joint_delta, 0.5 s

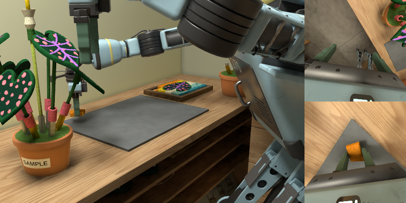R joints 100 23 -76 44 -105 84 9, 668 -279 59, 1 1 -100, 19 -98 -1, 40. L joints 129 48 -75 90 100 -115 45, 512 305 373, -1 -1 -100, 0 -100 1, 110. Torso joints 411. Base. Camera 412 973 470, -3 -96 -29, -100 4 -2

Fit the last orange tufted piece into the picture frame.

R498542502560504511501497 L500500500501500500501500
